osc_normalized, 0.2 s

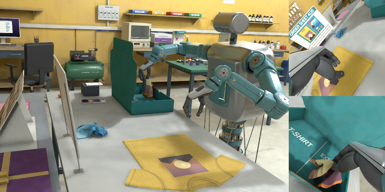R 440 -439 136, -5 0 -100, 100 -1 -5, 0, tips 14 36 125, 22 50 126, 4 52 126. L 500 324 154, 0 -1 -100, -96 27 0, 26, tips 15 -26 124, 21 -68 126, 4 -67 125. Base. Camera 1169 1385 568, -36 -89 -27, -93 36 5

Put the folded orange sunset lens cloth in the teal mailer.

[0.058, -0.005, -0.057, -0.005, 0.035, 0.001, 1.00, 0.000, 0.000, 0.000, 0.000, 0.000, 0.000, 0.000, 0.000, 0.000, 0.000, 0.000, 0.000, 0.000, 0.000, 0.000, 0.45, 0.000, 0.000, 0.000, 0.000, 0.000, 0.000, 0.000, 0.000, 0.000, 0.000, 0.000, 0.000]
